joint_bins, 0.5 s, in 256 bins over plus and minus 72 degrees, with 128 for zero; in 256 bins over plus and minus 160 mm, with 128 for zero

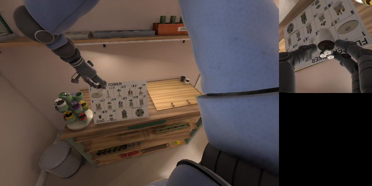R joints 139 7 -123 114 -71 24 148, 680 -23 308, 24 -31 -92, 80 60 1, 36, tips 0 -30 177, 15 31 178, -15 25 177. Torso joints 600. Base. Head -25 39. Camera 134 -39 647, 70 -33 -63, -42 -91 0

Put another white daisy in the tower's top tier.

124 110 130 107 127 129 129 37 128 126 128 128 129 128 128 129 128 127 128 128 128 128 128
